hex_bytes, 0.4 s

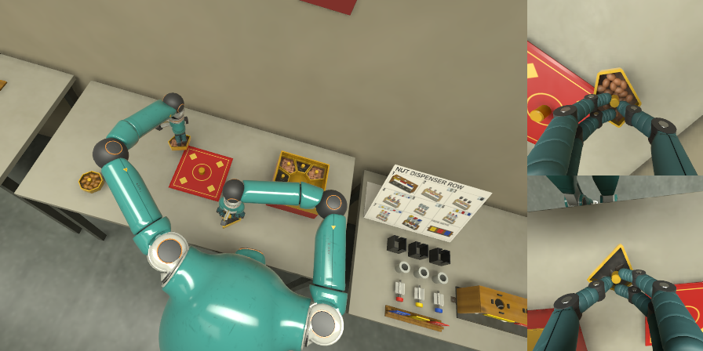R 32 1113 361, 0 100 0, -96 0 29, 4, tips 0 -11 146, 12 13 147, -12 6 145. L -193 1131 691, -1 100 1, -35 -1 93, 3, tips 0 11 146, 12 -13 147, -12 -6 144. Base. Camera 1208, 13 89 43, 99 -14 0

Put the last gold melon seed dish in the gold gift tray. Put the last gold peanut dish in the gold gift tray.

5C352D5238058115F1FFF8008237F08007E87F58007F1800800800800800800800FFF8007E57FB80081D7EE80081D7F7800800800
